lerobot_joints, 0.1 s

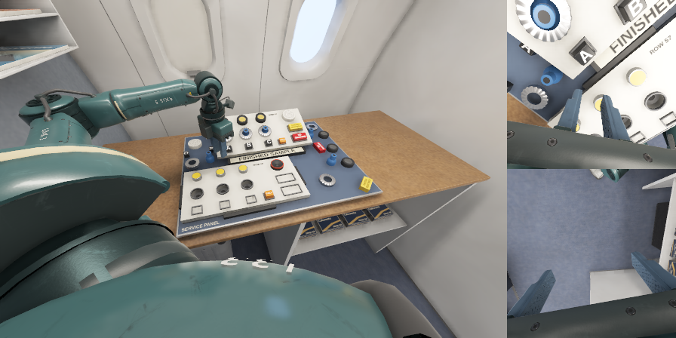R joints 100 108 -77 129 -78 108 -125, 242 -440 202, 1 0 -100, 54 84 0, 110. L joints 73 80 -71 109 -92 93 22, 395 403 109, -1 -1 -100, -11 -99 1, 28. Torso joints 362. Base. Head 36 45. Camera 95 47 473, 58 41 -71, 58 -81 0
{"right_j1.pos": 100.0, "right_j2.pos": 108.2, "right_j3.pos": -77.5, "right_j4.pos": 129.1, "right_j5.pos": -78.5, "right_j6.pos": 108.5, "right_j7.pos": -124.9, "right_grip.pos": 100, "left_j1.pos": 73.3, "left_j2.pos": 79.5, "left_j3.pos": -71.5, "left_j4.pos": 108.7, "left_j5.pos": -91.6, "left_j6.pos": 93.0, "left_j7.pos": 22.4, "left_grip.pos": 25, "t1.pos": 362.4, "forward.pos": 0.0, "left.pos": 0.0, "turn_left.pos": 0.0, "pan.pos": 35.6, "tilt.pos": 45.0}

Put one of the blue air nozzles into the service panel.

{"right_j1.pos": 100.0, "right_j2.pos": 108.2, "right_j3.pos": -77.5, "right_j4.pos": 129.0, "right_j5.pos": -78.5, "right_j6.pos": 108.5, "right_j7.pos": -124.9, "right_grip.pos": 100, "left_j1.pos": 71.6, "left_j2.pos": 82.2, "left_j3.pos": -71.3, "left_j4.pos": 102.5, "left_j5.pos": -92.1, "left_j6.pos": 90.8, "left_j7.pos": 20.6, "left_grip.pos": 25, "t1.pos": 362.4, "forward.pos": -0.1, "left.pos": -0.2, "turn_left.pos": 0.0, "pan.pos": 35.6, "tilt.pos": 45.0}
